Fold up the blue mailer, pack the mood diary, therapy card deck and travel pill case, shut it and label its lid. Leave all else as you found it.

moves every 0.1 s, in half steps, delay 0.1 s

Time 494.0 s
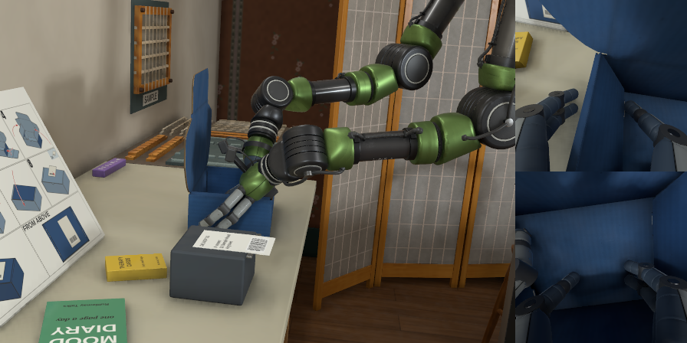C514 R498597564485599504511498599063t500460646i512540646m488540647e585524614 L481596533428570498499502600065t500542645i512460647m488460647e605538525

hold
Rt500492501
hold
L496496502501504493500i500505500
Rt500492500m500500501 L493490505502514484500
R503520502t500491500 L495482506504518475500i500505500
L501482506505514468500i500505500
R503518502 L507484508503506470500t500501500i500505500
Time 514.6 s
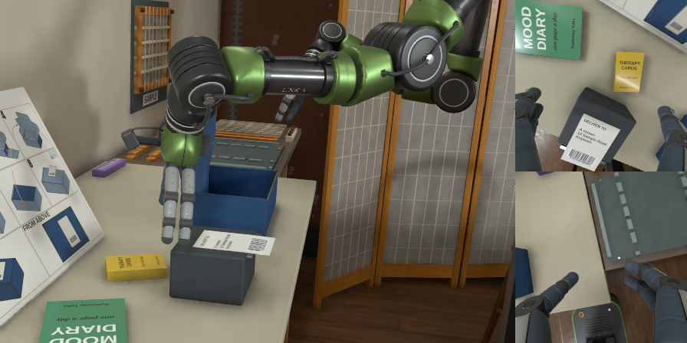C514 R521562653459591505529507596064t500459645i512541647m488540647e626538637 L469575471488599498478500598126t500588638i512413639m488413639e555512495

hold
hold
B501503500
B505513500
B511527501
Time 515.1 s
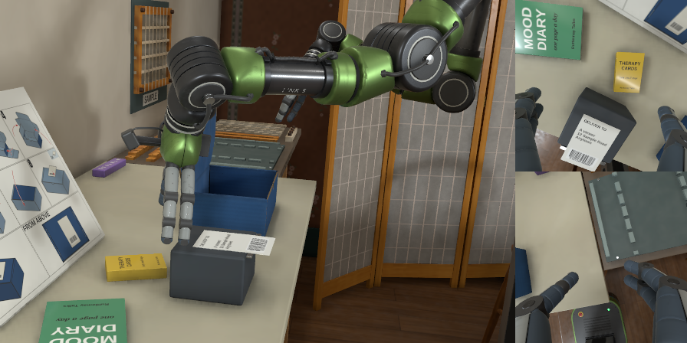C514 R521562653460591506529507595064t500459645i512541647m488540647e624538635 L468575471488599497478500598126t500588638i512413639m488413639e555512493

B516540501
B520549502
B522554502
B522555502
B520550501
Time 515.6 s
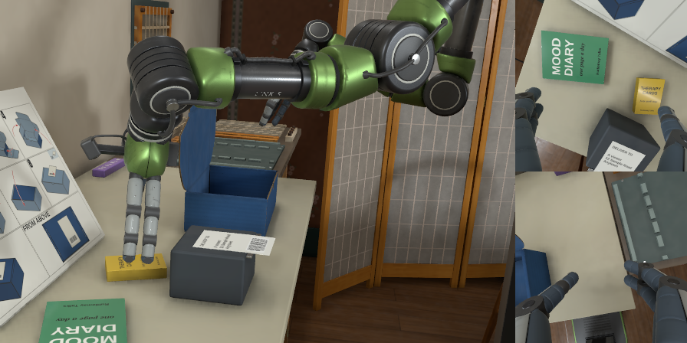C514 R506562630460591506528507596064t500459645i512541647m488540647e610538612 L455576447489599498478500598126t500588638i512413639m488413639e541512470

B516541501
B512529501
B506516501
hold
hold
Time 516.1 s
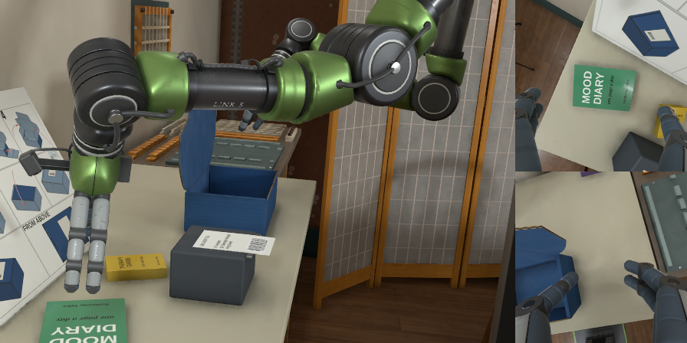C514 R497562614460591506528507596064t500459645i512541647m488540647e603538599 L447576432488599498478499597126t500588638i512413639m488413639e534512457

hold
hold
hold
hold
hold
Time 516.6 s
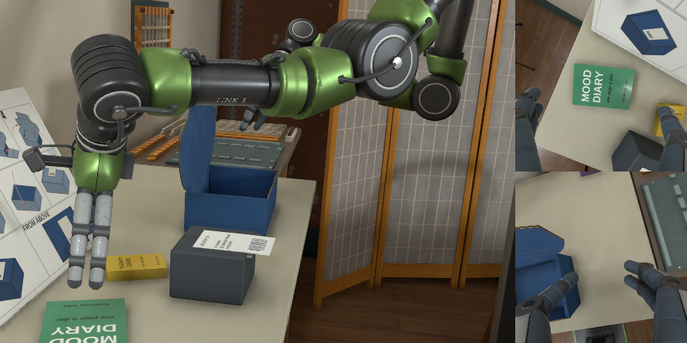C514 R498562615460591505528507596064t500459645i512541647m488540647e603538600 L448575433488599498478500597126t500588638i512413639m488413639e534512457

hold
hold
hold
hold
hold
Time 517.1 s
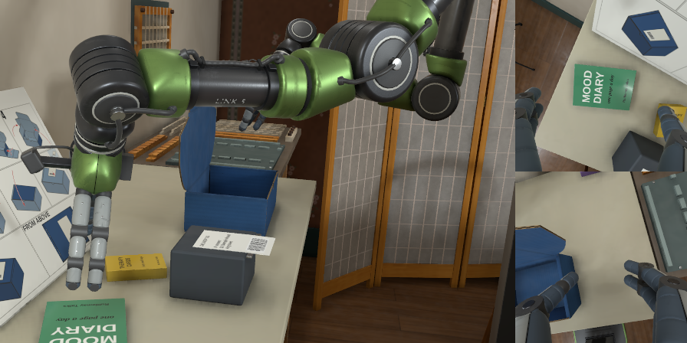C514 R498562615460591505528507596064t500459645i512541647m488540647e603538599 L447575432488599498478500597126t500588638i512413639m488413639e534512457

R502500501 L502500501
R502510501e497512500 L502510501e497510500
R503528502e497530500 L503526502e497528500
R503546502e497546500 L503542502e497544500
R502554501e499554502 L502550501e498552499
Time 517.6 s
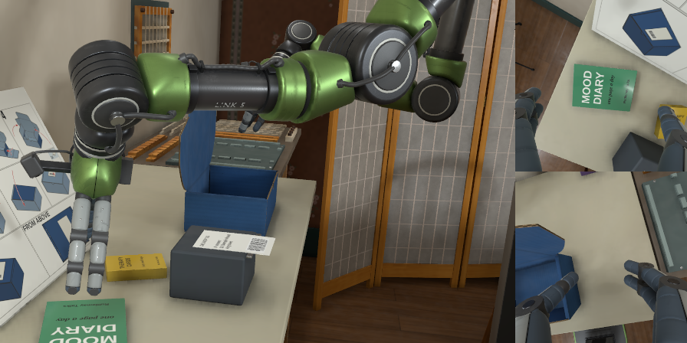C514 R498565615460591505528507596064t500459645i512541647m488540647e603542599 L447578432488599498478500597126t500588638i512413639m488413639e534516457

R502550501e497552500 L502548501e498550499
R502534501e497538500 L502534501e498536499
hold
hold
hold
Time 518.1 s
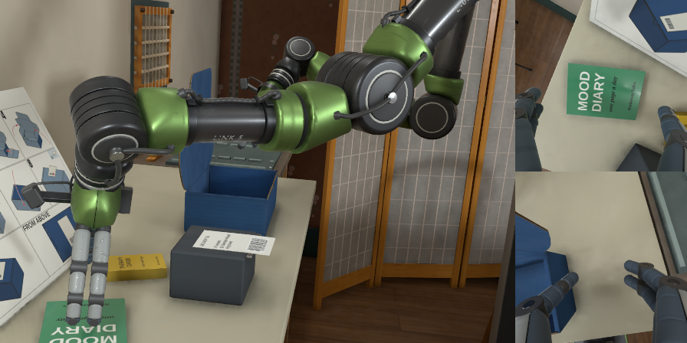C514 R498572615460591505528507596064t500459645i512541647m488540647e603549599 L447586432488599498478500597126t500588638i512413639m488413639e534523457

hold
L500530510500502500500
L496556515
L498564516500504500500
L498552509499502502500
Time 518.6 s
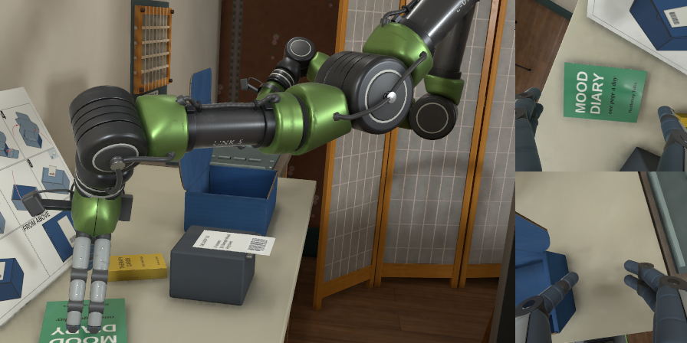C514 R498572615460591505528507596064t500459645i512541647m488540647e603549599 L447592434489599498478500598126t500588638i512413639m488413639e533521457

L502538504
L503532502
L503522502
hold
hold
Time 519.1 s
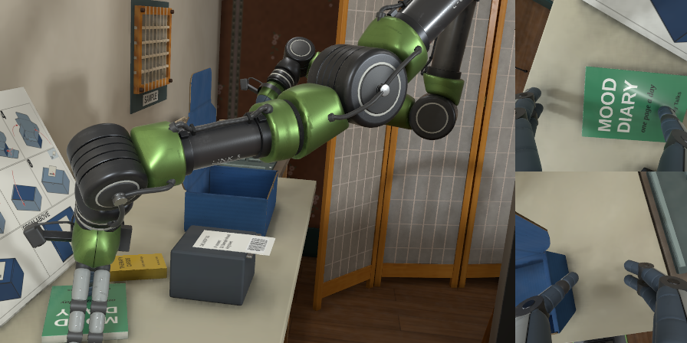C514 R498572615460591505528507596064t500459645i512541647m488540647e603549599 L447599434488599498479499598126t500589637i512413639m488413639e531520456

hold
hold
L503476502
L503448502t500498501
L502426501
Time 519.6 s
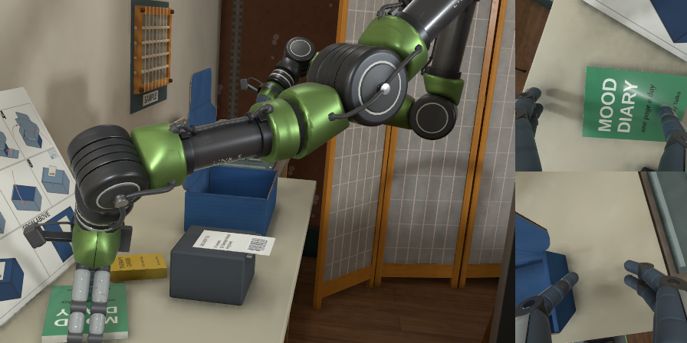C514 R498573615460591505528507596064t500459645i512541647m488540647e602549599 L447596434488599498479499598126t500588637i512413639m488413639e532521457

L503420502t500499500
R504500501 L503440502t500501500
hold
hold
hold
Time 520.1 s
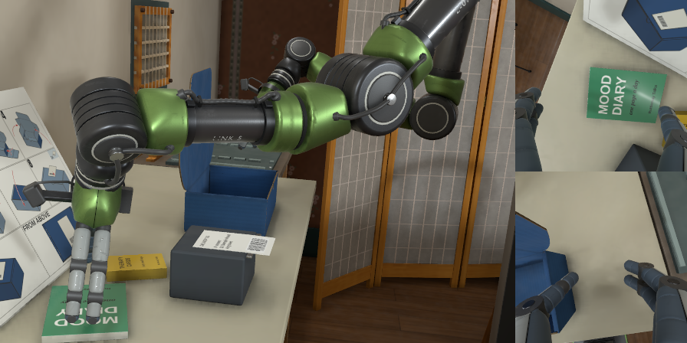C514 R498573615460591505528507596064t500459645i512541647m488540647e603549599 L447586434488599497479500598126t500588638i512413639m488413639e534523458

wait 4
L504496501
hold
hold
hold
L499508524
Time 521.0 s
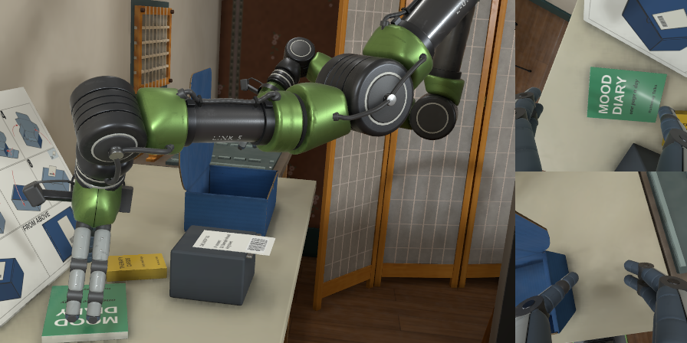C514 R498573615460591505528507596064t500459645i512541647m488540647e603549599 L447586434488599498479500598126t500588638i512413639m488413639e534523458

L493520551
L490528571
L490530574
L494536553
L498542532
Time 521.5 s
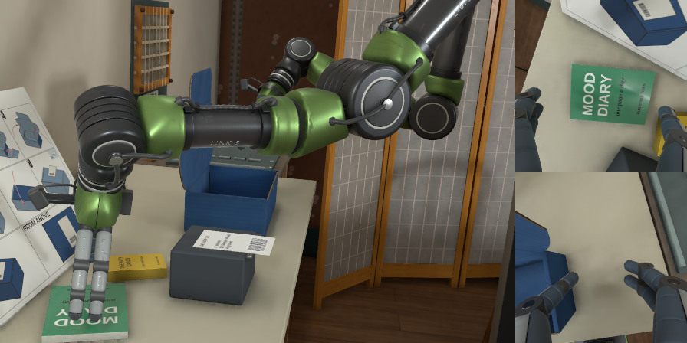C514 R498573615460591505528507596064t500459645i512541647m488540647e603549599 L445590443488599497479500598126t500588638i512413639m488413639e535525463

L500544510500500500500
L502542504
L503530500
hold
hold
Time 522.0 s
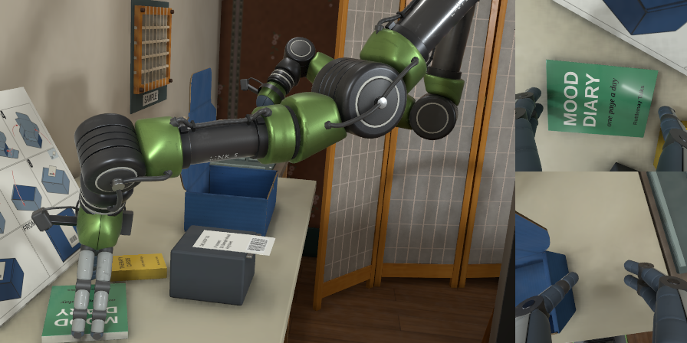C514 R498573615460591505528507596064t500459645i512541647m488540647e603549599 L445599447488599497479500598126t500588638i512413639m488413639e533525464

hold
hold
Lt500492505i500507505m500507505
hold
Lt500492505i500508505m500508505
Lt500493504i500509505m500504502
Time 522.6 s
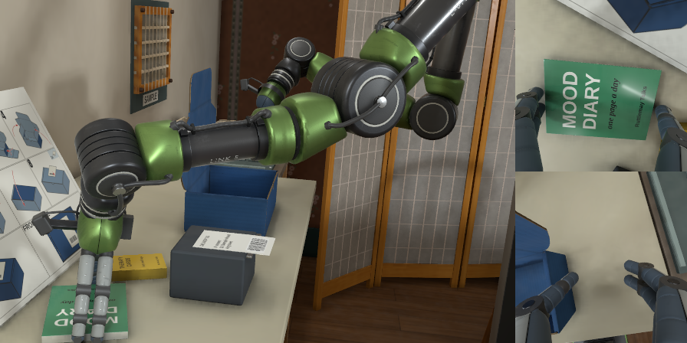C514 R498573615460591505528507596064t500459645i512541647m488540647e603549599 L445599447488599497479500598126t500582642i512418643m488417642e533525464

Lt500495502i500507503m500508503
Lt500488505i500512505m500513505
Lt500481507i500517506m500518507
Lt500479507i500518506m500518506
Li500517506
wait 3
L503456502
L502414504
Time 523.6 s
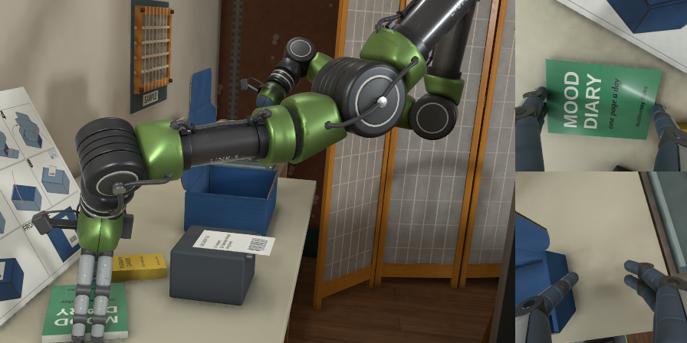C514 R498573615460591505528507596064t500459645i512541647m488540647e603549599 L445598447488599497479500598126t500580642i512420644m488420643e534525464

L505376507
L512370514500502500500
L532388537500506500500
L549414561500508500500
L567448586500510500500
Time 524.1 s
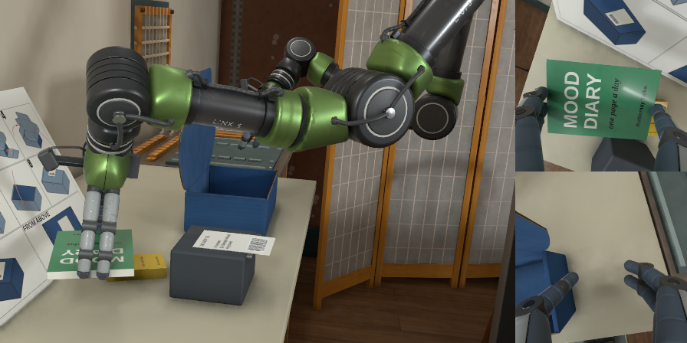C514 R498573615460591505528507596064t500459645i512541647m488540647e603549599 L448577450488599497481500598126t500580642i512420644m488420643e537528466

L577472599500510500500
L583490605501510498500
L584496607501510498500
L584498607501510498500
L584498607501510498500
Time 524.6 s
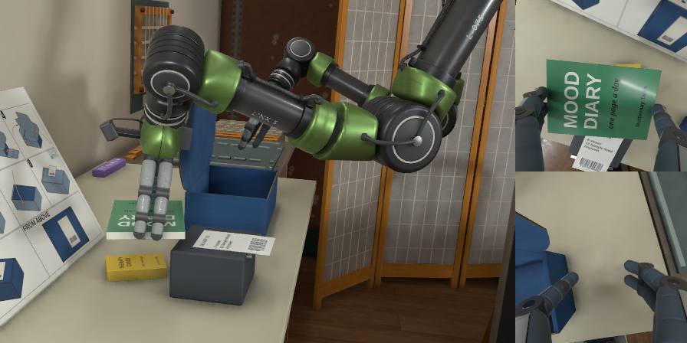C514 R498573615460591505528507596064t500459645i512541647m488540647e603549599 L465572473487599498488500599126t500580642i512420644m488420643e554541478

L584498607501510498500
L584500607500510500500
L584500607500510500500
L585498605500510500500
L585498605501510498500
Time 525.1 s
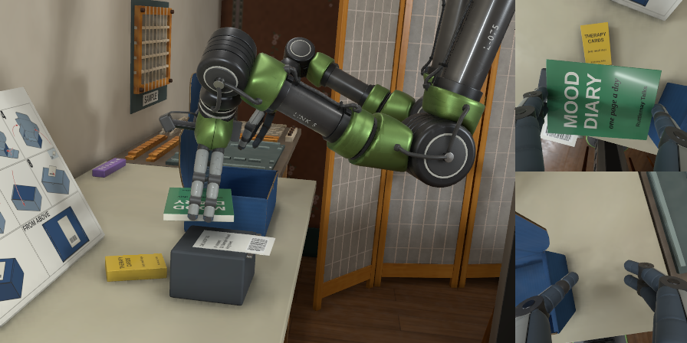C514 R498573615460591505528507596064t500459645i512541647m488540647e603549599 L483572494487599499495501600126t500580642i512420644m488420643e571547486

L585498605501510498500
L581500607503510500500
L577500609503510500500t500479507i500516505
L562500615501510498500
L543500620501510498500
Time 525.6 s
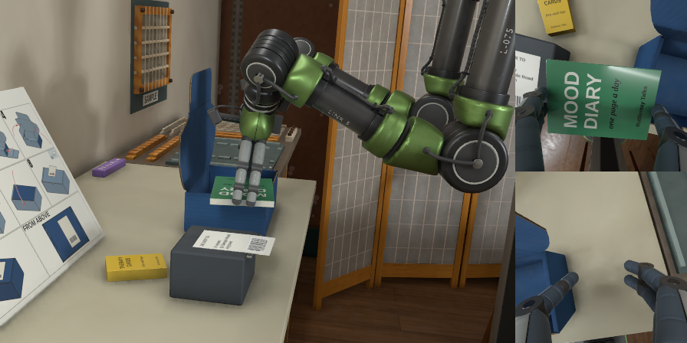C514 R498573615460591505528507596064t500459645i512541647m488540647e603549599 L499572517488599500502501600126t500580642i512420644m488420643e585549489

L515502626501510498500
L493504629502510501500
L479506631502510501500
L472504630502510501500
L469504631503510500500
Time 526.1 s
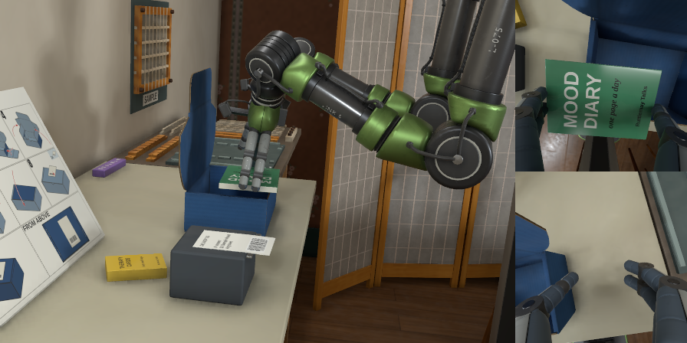C514 R498573615460591505528507596064t500459645i512541647m488540647e603549599 L499574543488599500510501600126t500580642i512420643m488420643e579548494

L469504623503510500500
L479502588
L489500547
hold
hold
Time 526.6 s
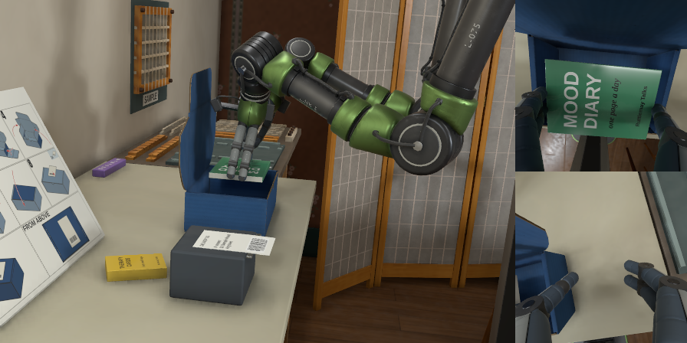C514 R498573615460591505528507596064t500459645i512541647m488540647e603549599 L495574560488599501514500599126t500580642i512420643m488420643e570546501

hold
hold
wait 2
L500500497
hold
hold
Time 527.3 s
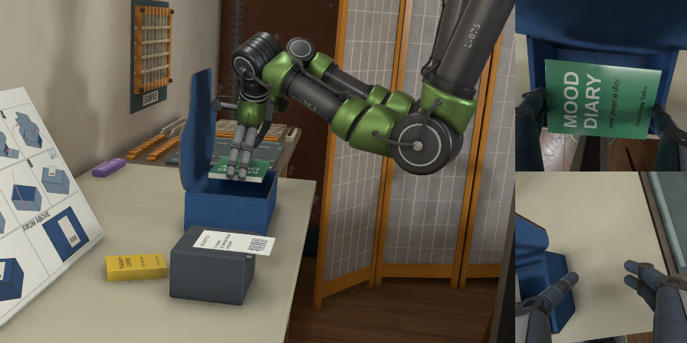C514 R498573615460591505528507596064t500459645i512541647m488540647e603549599 L495574560488599502514500599126t500580642i512420643m488420643e570546500

hold
hold
L501522498
L503546500
L503566500
L503572500
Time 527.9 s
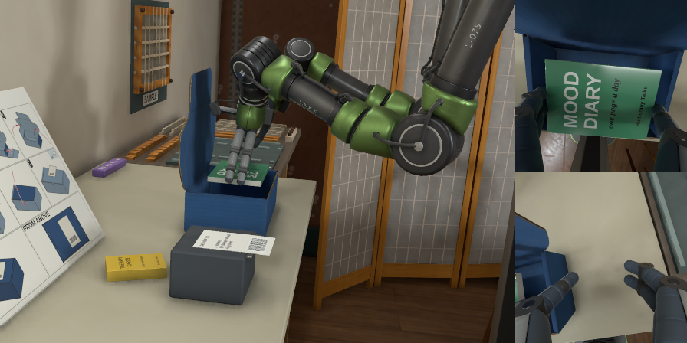C514 R498573615460591505528507596064t500459645i512541647m488540647e603549599 L495579560488599502514500599126t500580642i512420643m488420643e572546500

L501572498
L501570498
L501564498
L501554498
L503540500
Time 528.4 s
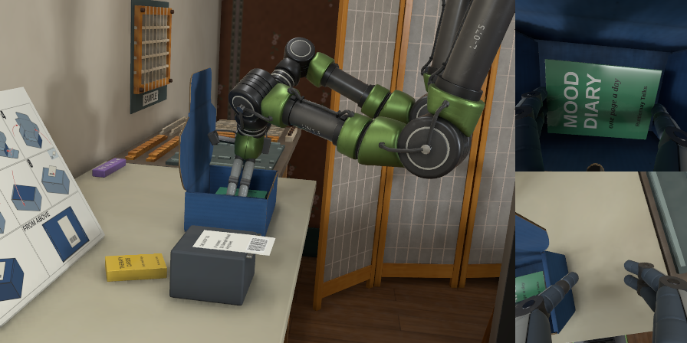C514 R498573615460591505528507596064t500459645i512541647m488540647e603549599 L495594560489599502514500599126t500580642i512420643m488420643e573547499

L503528500
hold
hold
Li500516506m500519507
hold
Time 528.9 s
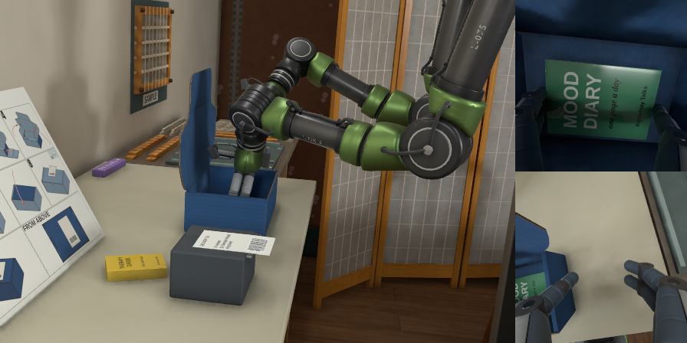C514 R498573615460591505528507596064t500459645i512541647m488540647e603549599 L495599560488599502514500599126t500581642i512419643m488419643e574547498

L501502498
hold
Lt500490504i500508503m500509504
Lt500501500i500501500m500501500
Lt500501499i500498499m500499499
Lt500502498i500497498m500497498
Lt500503498i500496498m500496498
Lt500505497i500495497m500495497
Lt500505497i500496497
Lt500503498m500498498
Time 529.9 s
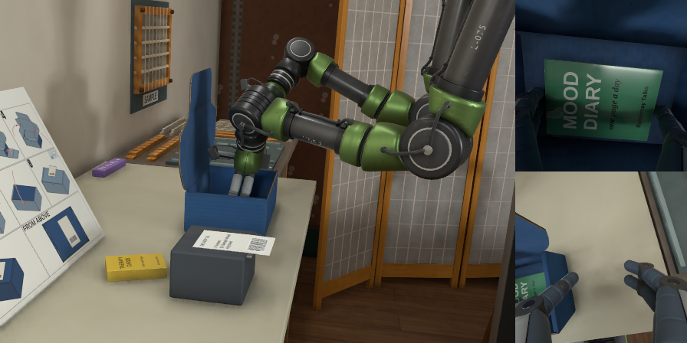C514 R498573615460591505528507596064t500459645i512541647m488540647e603549599 L495599560488599502514500599126t500586639i512414640m488414639e574547498

hold
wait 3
L501490498
L501478498
L501450498
L501418498
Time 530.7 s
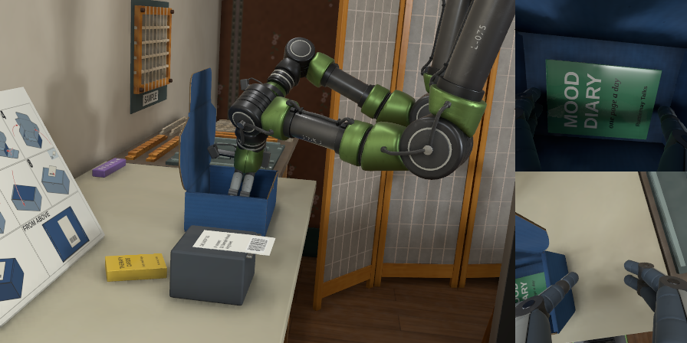C514 R498573615460591505528507596064t500459645i512541647m488540647e603549599 L495598560488599502514500599126t500588638i512413639m488413639e574547498

L503392500
L503380500
L503398500
L501436498
hold
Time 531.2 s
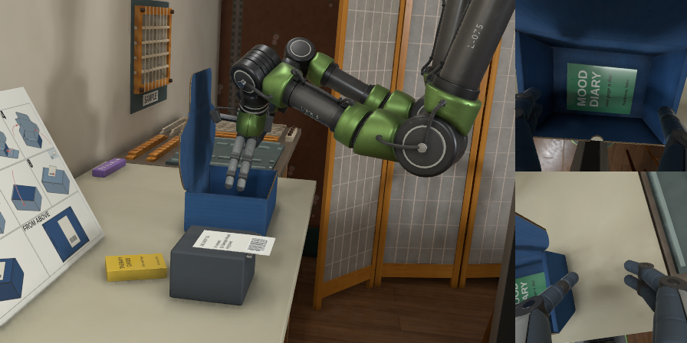C514 R498573615460591505528507596064t500459645i512541647m488540647e603549599 L495576560488599502514500599126t500588638i512413639m488413639e571546500

L501492498
hold
hold
L511484460499494504500t500496503i500504503m500504503
L517472420497490508500t500489507i500512507m500512507
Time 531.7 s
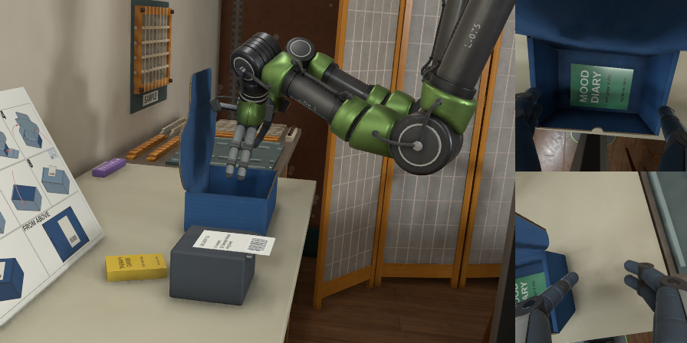C514 R498573615460591505528507596064t500459645i512541647m488540647e603549599 L495574560488599502514500599126t500588638i512413639m488413639e570546500

L525472380497486510500t500488507i500512507m500512507
L529482360497484510500t500488506i500512506m500512506
L529494353497484510500t500488503i500511503m500510503
L523498350497484510500t500489501i500510501m500510501
L505500351497484510500t500488500i500513501m500513501
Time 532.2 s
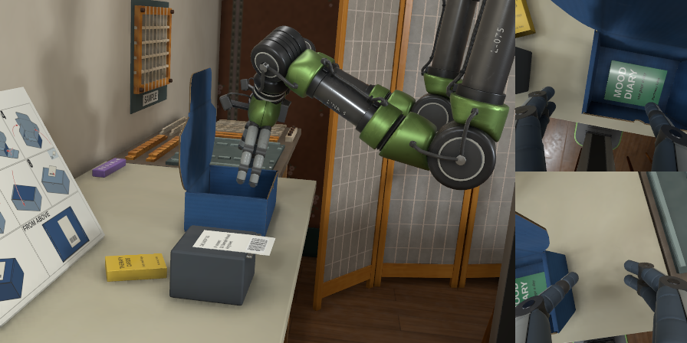C514 R498573615460591505528507596064t500459645i512541647m488540647e603549599 L499571531480598499503502600121t500569646i512431647m488431647e586549490

L482500354497484510500t500490499i500512500m500512500
L457500357497484510500t500489500i500512500m500512500
L439500363497484510500t500489500i500511500m500511500
L420500371499484512500t500489500i500511500m500511500
L407500382499482512500t500491500i500506500m500506500
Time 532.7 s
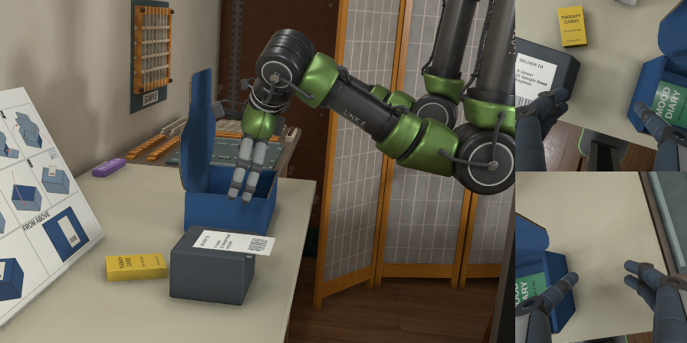C514 R498573615460591505528507596064t500459645i512541647m488540647e603549599 L490571503474596496491502600087t500552646i512448647m488448647e586549488

L390500401499484512500t500498500i500502500m500502500
L375500422499484512500t500494500i500505500m500505500
L364504439499484512500t500481498i500515499m500515499
L366516451499484512500t500496500i500503500m500503500
L396552464499486512500t500504500i500498500m500498500
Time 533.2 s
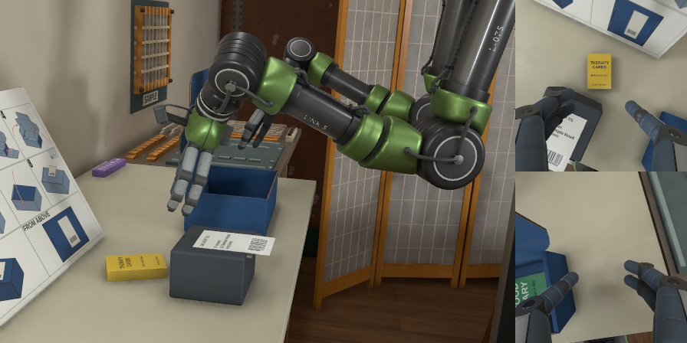C514 R498573615460591505528507596064t500459645i512541647m488540647e603549599 L464572487467594493480501598060t500537645i512460646m488460646e568546485

L432586477500488510500
L469578488
L488548496499496504500
hold
Lt500501500
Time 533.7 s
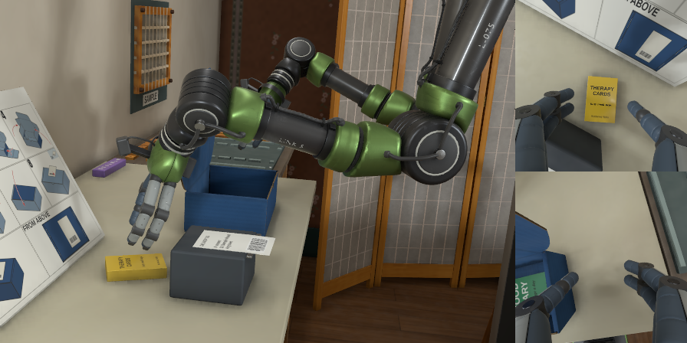C514 R498573615460591505528507596064t500459645i512541647m488540647e603549599 L455584484464593490475500597077t500547646i512454647m488454647e564545484

hold
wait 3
L503496502
hold
hold
hold
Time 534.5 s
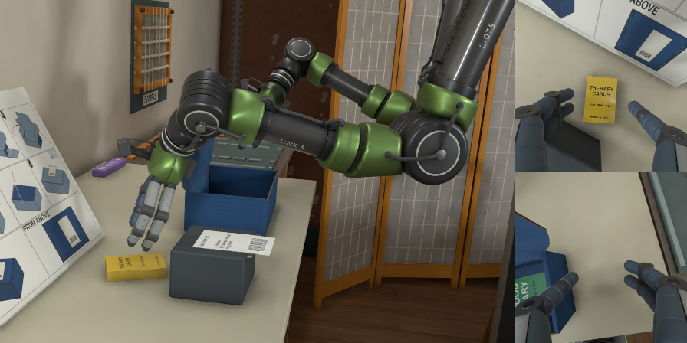C514 R498573615460591505528507596064t500459645i512541647m488540647e603549599 L455584484464593490475500597077t500548646i512454647m488454647e565545484

L502528501
L500556503500498500500
L502566504
L502554501
L502540501
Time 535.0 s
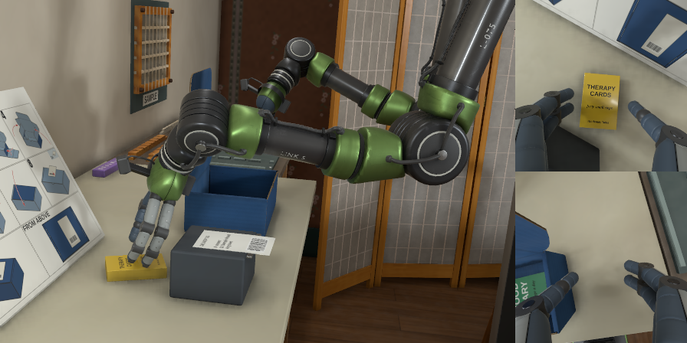C514 R498573615460591505528507596064t500459645i512541647m488540647e603549599 L455593484464593490474500597077t500548646i512454647m488454647e565545484

L503534500
L503522500
L503512500
hold
hold
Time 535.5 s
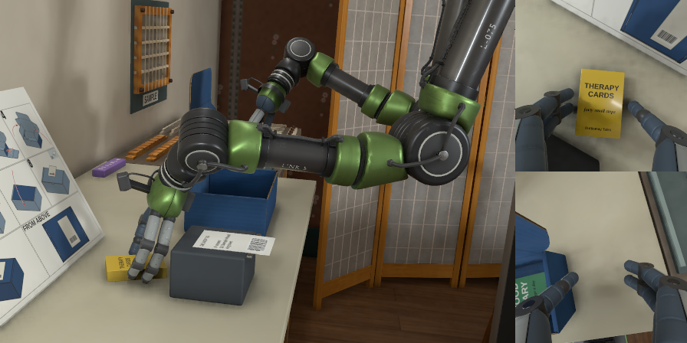C514 R498573615460591505528507596064t500459645i512541647m488540647e603549599 L455597484464593490474500596077t500548646i512454647m488454647e566545485

Lt500496500i500504500m500504500
Lt500495500i500505500m500505500
hold
Lt500495500i500505500m500505500
Lt500495500i500505500m500505500
Lt500495500i500505500m500505500
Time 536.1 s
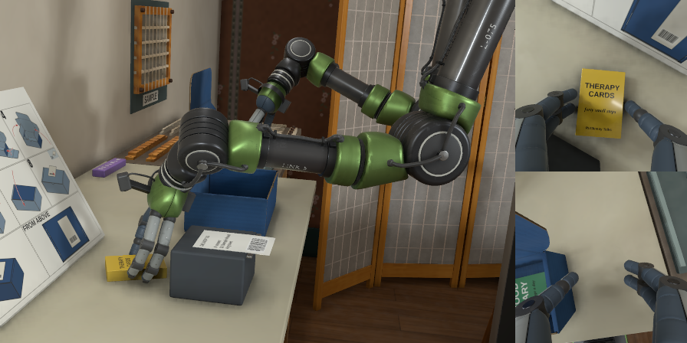C514 R498573615460591505528507596064t500459645i512541647m488540647e603549599 L455597484464593490474501596066t500541646i512460647m488456646e566545485

Lt500495500i500505500m500505500
Lt500495500i500501500m500505500
Lt500500499m500505500
Lt500501500m500505501
Lt500496499i500503499m500502500
Lt500489499i500509499m500507500
Lt500482496i500514498m500512498
Lt500482496i500515498m500515498
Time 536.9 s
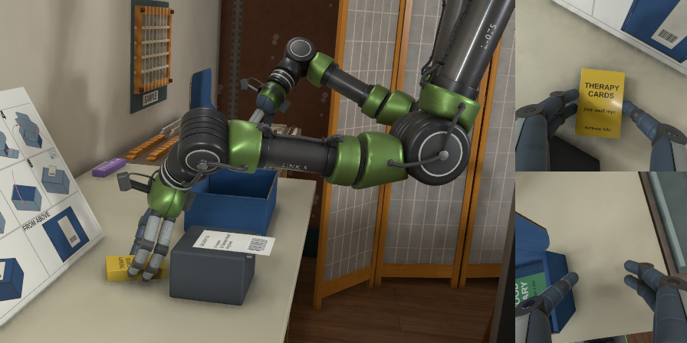C514 R498573615460591505528507596064t500459645i512541647m488540647e603549599 L455597484464593490474501596059t500537645i512461646m488460646e566545485

Lt500482496i500517497m500515498
Li500518497m500515498
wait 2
L500456500
L502412501
L506376505502502501500
L520372513500506500500
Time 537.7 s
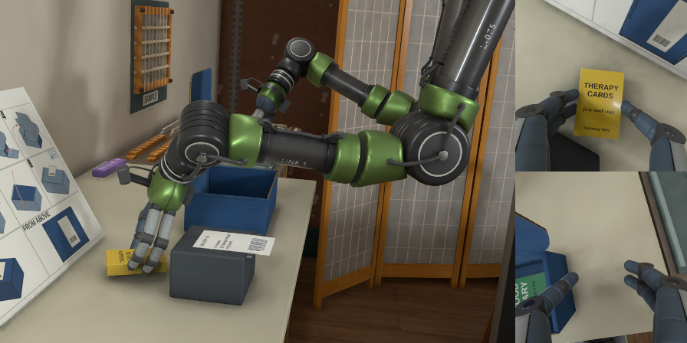C514 R498573615460591505528507596064t500459645i512541647m488540647e603549599 L455590484464593490474500597057t500535645i512462646m488461646e565545485

L545398533500510500500
L572428554500512500500
L593462570500514500500
L604480579500514500500
L608492580500514500500
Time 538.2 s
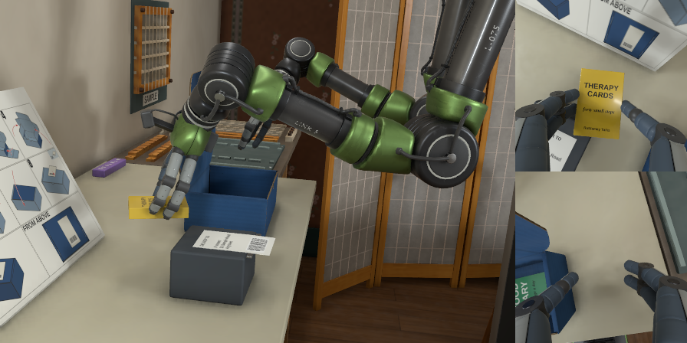C514 R498573615460591505528507596064t500459645i512541647m488540647e603549599 L467573493463593493481500598057t500535645i512462646m488461646e575548487

L608498582500514500500
L609500581501514498500
L608500582501516498500
L603498586501516498500
L594498591500516500500
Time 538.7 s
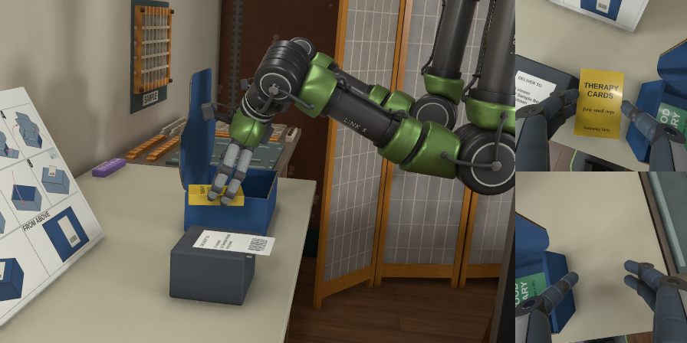C514 R498573615460591505528507596064t500459645i512541647m488540647e603549599 L490572510463593496491500600057t500535645i512462646m488461646e595549488

L565498602500514500500
L531500613501514498500
L493500622501514498500
L467500624503516500500
L451500624503516500500
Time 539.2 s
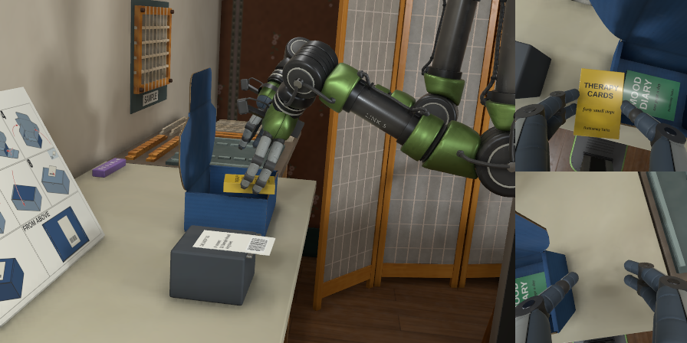C514 R498573615460591505528507596064t500459645i512541647m488540647e602549600 L499572532463593500501501600057t500535645i512462646m488461646e594549487

L447498623502516501500
L445498622502514501500
L448496615502514501500
L464496581
L481496544
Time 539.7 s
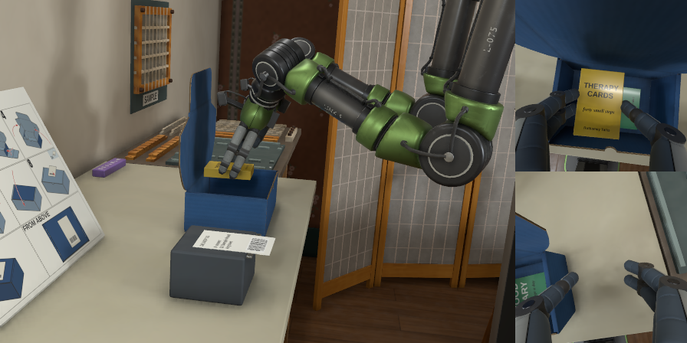C514 R498573615460591505528507596064t500459645i512541647m488540647e603549599 L489573556463593503511501599057t500535645i512462646m488461646e579548495

hold
hold
hold
L501498498500502500500
hold
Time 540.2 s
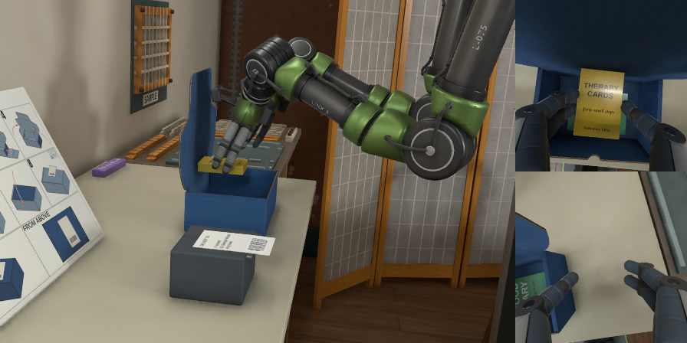C514 R498573615460591505528507596064t500459645i512541647m488540647e603549599 L486572561463593505513500599057t500535645i512462646m488461646e575547498

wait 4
L502498497
hold
hold
hold
L502530497500498500500
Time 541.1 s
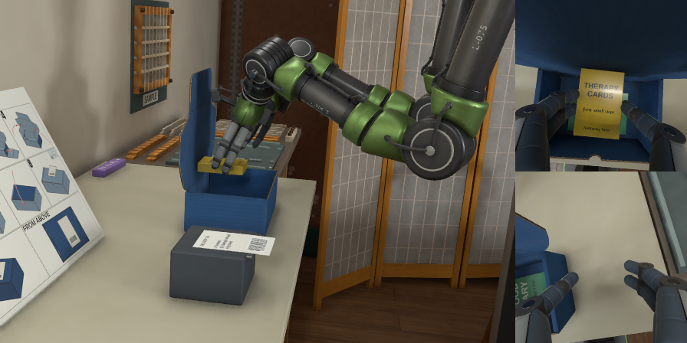C514 R498573615460591505528507596064t500459645i512541647m488540647e603549599 L486572561463593505514500599057t500535645i512462646m488461646e575547498

L505560497
L505586497
L504590498
L504578498
L503562500
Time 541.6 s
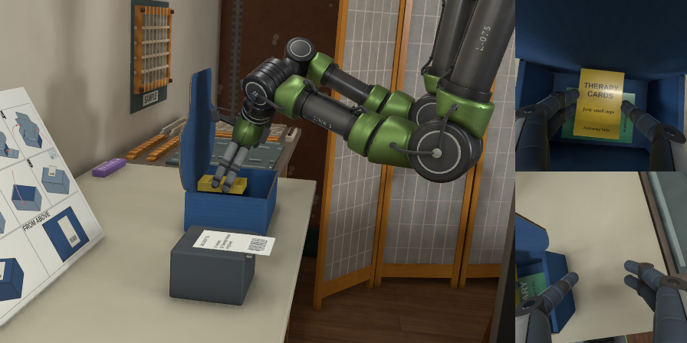C514 R498573615460591505528507596064t500459645i512541647m488540647e603549599 L487586561463593504513500599057t500535645i512462646m488461646e578548496

L503544500
L501530498
hold
hold
hold
